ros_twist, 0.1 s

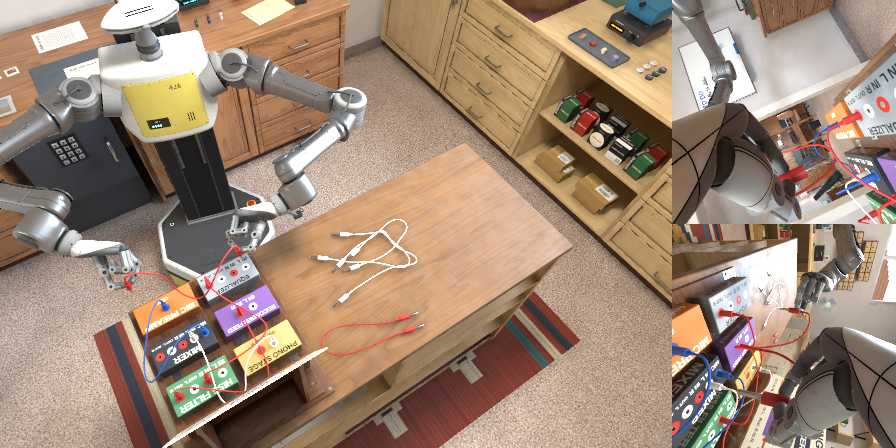R 706 -183 245, 79 19 -59, -23 97 1, 0, tips 18 39 122, 19 63 124, 7 49 68, -11 47 60. L 666 92 204, 77 -58 -27, 60 80 0, 0, tips 18 -39 123, 19 -62 124, 7 -48 69, -11 -46 61. Base. Camera 1347 115 1288, -52 19 -83, 32 95 2

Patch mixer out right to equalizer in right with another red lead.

right_twist: {linear: {x: 0.003, y: -0.003, z: -0.002}, angular: {x: 0.00, y: 0.00, z: 0.00}}
right_gripper: {position: 0.000}
right_thumb: {thumb_x: 0.000, thumb_y: 0.000, thumb_z: 0.000}
right_index: {index_x: 0.000, index_y: 0.000, index_z: 0.000}
right_middle: {middle_x: 0.000, middle_y: 0.000, middle_z: 0.000}
right_ring: {ring_x: 0.000, ring_y: 0.000, ring_z: 0.000}
left_twist: {linear: {x: 0.000, y: 0.000, z: 0.000}, angular: {x: 0.00, y: 0.00, z: 0.00}}
left_gripper: {position: 0.000}
left_thumb: {thumb_x: 0.000, thumb_y: 0.010, thumb_z: 0.000}
left_index: {index_x: 0.000, index_y: 0.000, index_z: 0.000}
left_middle: {middle_x: 0.000, middle_y: 0.000, middle_z: 0.000}
left_ring: {ring_x: 0.000, ring_y: 0.000, ring_z: 0.000}
cmd_vel: {linear: {x: 0.000, y: -0.080}, angular: {z: 0.05}}
